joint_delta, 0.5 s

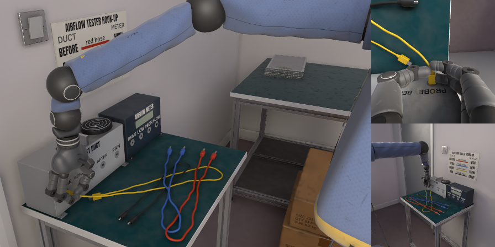R joints 92 -11 -117 65 -63 11 70, 802 278 56, 4 3 -100, -15 99 3, 1, tips 0 -16 159, 15 1 160, -15 14 161. Torso joints 753. Camera 17 696 685, 59 -69 -42, -76 -65 1

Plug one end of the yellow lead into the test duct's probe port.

R502503503509499494504525t500489501i500523500m500511499
